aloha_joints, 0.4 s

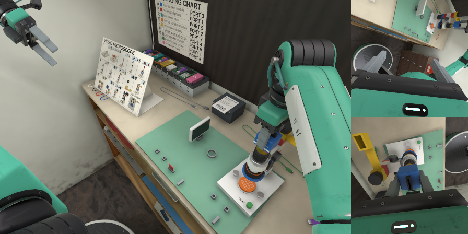R joints 136 72 -117 98 -76 104 136, 515 -499 283, 3 -1 -100, -92 38 -3, 44. L joints 104 57 -57 122 -55 80 -110, 405 145 406, 13 -64 -76, -17 -77 62, 110. Torso joints 586. Camera 132 -470 651, 62 40 -68, 52 -85 -3
[1.818, 1.002, -0.998, 2.136, -0.953, 1.403, -1.919, 1.00, 2.371, 1.260, -2.037, 1.706, -1.329, 1.813, 2.381, 0.40, 0.586]

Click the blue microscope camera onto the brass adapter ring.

[1.816, 0.998, -1.001, 2.133, -0.957, 1.403, -1.919, 1.00, 2.374, 1.270, -2.076, 1.718, -1.336, 1.779, 2.377, 0.31, 0.587]
